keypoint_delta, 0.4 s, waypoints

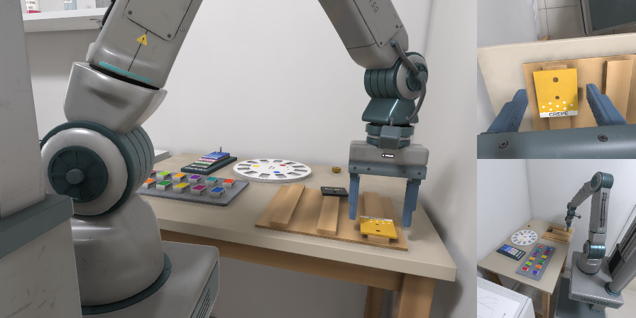R 239 213 499, 0 100 -1, -95 1 33, 72. Base. Camera 255, 0 23 97, 100 -1 0

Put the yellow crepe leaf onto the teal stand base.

R500516500494500501506500497
